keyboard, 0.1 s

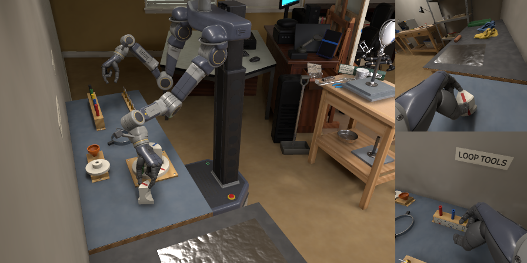R -460 697 1622, 11 88 -47, -94 -6 -33, 15, tips 15 26 124, 15 68 125, 6 43 74, -10 40 66, -22 39 59. L -194 794 916, -19 90 -38, -86 4 52, 17, tips 15 -25 124, 15 -68 125, 6 -45 63, -10 -41 57, -22 -41 51. Base. Camera 885, 0 53 85, 100 1 0

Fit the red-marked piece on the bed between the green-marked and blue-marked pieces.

L> d3 r3 w2 e4 x15 ring -1 -2 -1
